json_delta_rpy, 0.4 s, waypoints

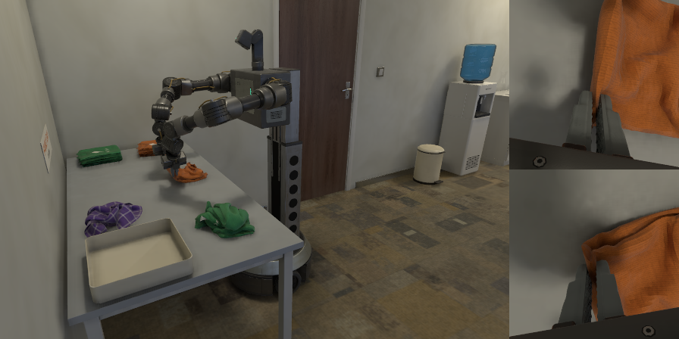R 561 -75 842, -7 -1 -100, -100 -1 7, 7. L 560 53 839, -7 -46 -89, -100 1 7, 7. Base. Camera 933 1635 1454, -43 -83 -36, -88 47 -2

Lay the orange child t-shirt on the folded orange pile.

{"right": {"position": {"x": -45.2, "y": -1.0, "z": 154.1}, "rotation": {"roll": 0.3, "pitch": -8.6, "yaw": -0.2}, "grip": 0.05}, "left": {"position": {"x": -45.0, "y": 1.0, "z": 154.3}, "rotation": {"roll": 0.0, "pitch": -8.5, "yaw": 1.7}, "grip": 0.05}, "base": {"forward": 0.2, "left": 0.0, "turn_left": 0.0}}
